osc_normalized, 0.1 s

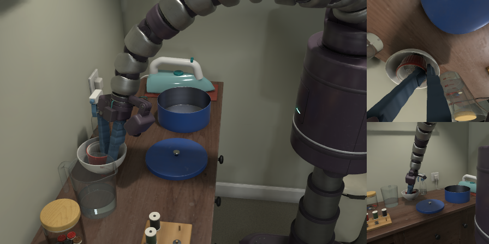R 697 180 57, 21 24 -95, -84 54 -5, 6. Camera 369 1045 778, 10 -83 -55, -99 -12 0

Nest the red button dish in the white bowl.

[0.000, 0.003, -0.017, 0.000, 0.000, 0.001, 1.00]
